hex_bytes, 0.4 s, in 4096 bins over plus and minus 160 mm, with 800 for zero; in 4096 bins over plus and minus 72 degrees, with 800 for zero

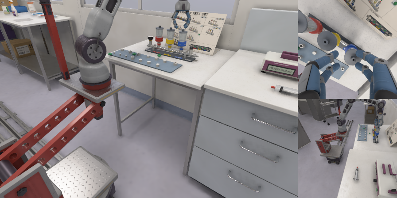R 212 240 1252, 1 100 5, 100 -1 -2, 42, tips 18 -29 146, 18 29 147, -18 28 147, -18 -29 147. Base. Camera 1316, 0 55 83, 100 0 0

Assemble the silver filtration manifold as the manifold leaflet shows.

6CA5078E27F687889BA6E800800800800800800800800800800800800800800800
